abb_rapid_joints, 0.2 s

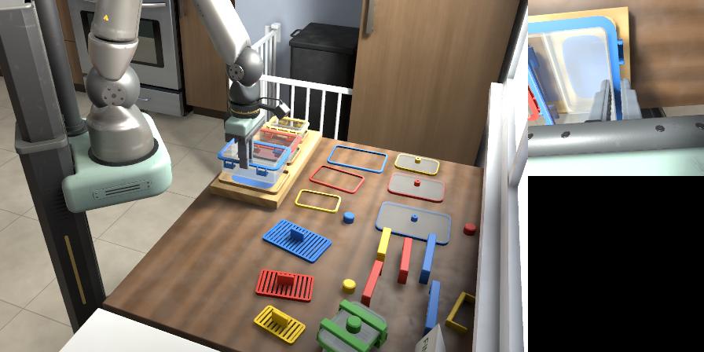R joints 6 10 -32 141 11 30 -3, 287 -183 99, 0 0 -100, -69 -72 0, 11. Torso joints 495. Base. Camera -36 -1087 686, 31 78 -55, 93 -37 1
MoveAbsJ [5.9,10.2,-32.4,141.3,10.6,30.4,-3.4], vmax, fine, tool0;
g_MoveTo 11.2;
Set_torso [495.5];
Set_base [0.0,0.0,0.0];

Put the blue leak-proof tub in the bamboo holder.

MoveAbsJ [7.8,12.6,-31.0,141.9,13.8,28.0,-6.7], vmax, fine, tool0;
g_MoveTo 0.0;
Set_base [-0.2,-0.1,0.0];
